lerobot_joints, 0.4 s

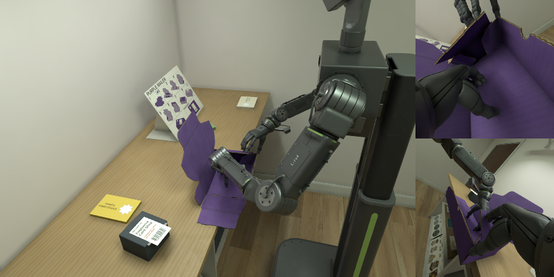R joints -9 48 -34 121 65 -19 -36, 353 -84 888, 26 43 -87, 49 71 50, 71, tips 13 0 106, 17 84 106, 3 83 105, -11 83 102, -23 82 89. L joints 24 26 -49 91 57 -58 -39, 437 40 814, 0 0 -100, -25 97 0, 60, tips 12 -2 104, 18 -75 105, 4 -75 104, -10 -76 102, -23 -77 91. Torso joints 814. Base. Camera 145 979 1629, 31 -79 -53, -94 -32 -7
{"right_j1.pos": -9.5, "right_j2.pos": 47.6, "right_j3.pos": -34.2, "right_j4.pos": 120.8, "right_j5.pos": 65.1, "right_j6.pos": -19.2, "right_j7.pos": -35.6, "right_grip.pos": 88, "right_thumb_x.pos": 12.6, "right_thumb_y.pos": 0.0, "right_thumb_z.pos": 105.6, "right_index_x.pos": 17.1, "right_index_y.pos": 84.3, "right_index_z.pos": 105.8, "right_middle_x.pos": 3.3, "right_middle_y.pos": 83.1, "right_middle_z.pos": 105.3, "right_ring_x.pos": -10.5, "right_ring_y.pos": 83.4, "right_ring_z.pos": 102.2, "right_little_x.pos": -23.1, "right_little_y.pos": 82.1, "right_little_z.pos": 88.9, "left_j1.pos": 24.0, "left_j2.pos": 26.3, "left_j3.pos": -49.3, "left_j4.pos": 91.0, "left_j5.pos": 57.4, "left_j6.pos": -57.9, "left_j7.pos": -39.1, "left_grip.pos": 74, "left_thumb_x.pos": 12.4, "left_thumb_y.pos": -2.1, "left_thumb_z.pos": 104.5, "left_index_x.pos": 18.0, "left_index_y.pos": -74.7, "left_index_z.pos": 105.1, "left_middle_x.pos": 4.0, "left_middle_y.pos": -74.6, "left_middle_z.pos": 104.4, "left_ring_x.pos": -10.4, "left_ring_y.pos": -76.2, "left_ring_z.pos": 102.4, "left_little_x.pos": -23.1, "left_little_y.pos": -77.3, "left_little_z.pos": 90.9, "t1.pos": 814.4, "forward.pos": 0.0, "left.pos": 0.0, "turn_left.pos": 0.0}

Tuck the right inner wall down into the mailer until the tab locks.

{"right_j1.pos": -27.0, "right_j2.pos": 21.9, "right_j3.pos": -18.3, "right_j4.pos": 124.4, "right_j5.pos": 32.1, "right_j6.pos": -25.6, "right_j7.pos": -22.0, "right_grip.pos": 88, "right_thumb_x.pos": 12.4, "right_thumb_y.pos": -0.9, "right_thumb_z.pos": 105.6, "right_index_x.pos": 18.0, "right_index_y.pos": 84.3, "right_index_z.pos": 105.6, "right_middle_x.pos": 3.3, "right_middle_y.pos": 83.4, "right_middle_z.pos": 105.3, "right_ring_x.pos": -10.6, "right_ring_y.pos": 84.0, "right_ring_z.pos": 102.3, "right_little_x.pos": -23.5, "right_little_y.pos": 83.2, "right_little_z.pos": 88.3, "left_j1.pos": 23.8, "left_j2.pos": 26.0, "left_j3.pos": -49.5, "left_j4.pos": 89.7, "left_j5.pos": 57.5, "left_j6.pos": -57.2, "left_j7.pos": -40.0, "left_grip.pos": 72, "left_thumb_x.pos": 12.2, "left_thumb_y.pos": -4.7, "left_thumb_z.pos": 105.0, "left_index_x.pos": 17.5, "left_index_y.pos": -75.0, "left_index_z.pos": 105.2, "left_middle_x.pos": 3.6, "left_middle_y.pos": -74.5, "left_middle_z.pos": 105.6, "left_ring_x.pos": -10.4, "left_ring_y.pos": -76.0, "left_ring_z.pos": 102.4, "left_little_x.pos": -22.7, "left_little_y.pos": -77.7, "left_little_z.pos": 90.8, "t1.pos": 814.9, "forward.pos": 0.0, "left.pos": 0.2, "turn_left.pos": 0.0}
